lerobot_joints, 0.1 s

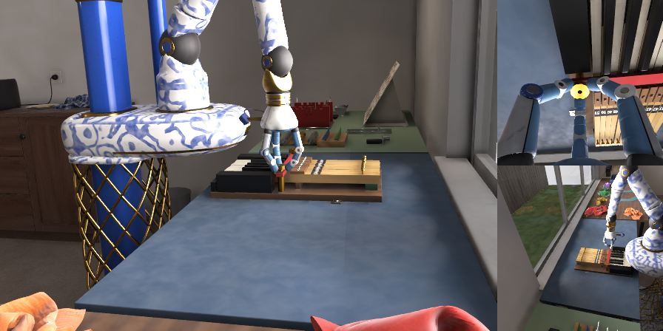R joints 19 32 -4 137 11 11 -86, 345 -116 848, 0 0 -100, 60 80 0, 22, tips 0 -20 146, 17 9 146, -16 9 145. Torso joints 586. Base. Camera 565 -1319 1137, -24 94 -23, 97 23 -5
{"j1.pos": 18.7, "j2.pos": 32.4, "j3.pos": -3.7, "j4.pos": 137.0, "j5.pos": 10.6, "j6.pos": 10.8, "j7.pos": -85.6, "grip.pos": 15, "thumb_x.pos": 0.0, "thumb_y.pos": -19.6, "thumb_z.pos": 145.8, "index_x.pos": 16.6, "index_y.pos": 9.3, "index_z.pos": 145.5, "middle_x.pos": -15.6, "middle_y.pos": 8.6, "middle_z.pos": 145.2, "t1.pos": 585.5, "forward.pos": 0.0, "left.pos": 0.0, "turn_left.pos": 0.0}

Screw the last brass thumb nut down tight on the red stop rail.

{"j1.pos": 13.2, "j2.pos": 32.6, "j3.pos": -9.6, "j4.pos": 137.2, "j5.pos": 26.2, "j6.pos": 11.7, "j7.pos": -71.1, "grip.pos": 5, "thumb_x.pos": 0.0, "thumb_y.pos": -9.0, "thumb_z.pos": 141.0, "index_x.pos": 3.4, "index_y.pos": 2.2, "index_z.pos": 138.7, "middle_x.pos": -2.6, "middle_y.pos": 1.6, "middle_z.pos": 138.2, "t1.pos": 585.7, "forward.pos": -0.1, "left.pos": -0.1, "turn_left.pos": 0.0}
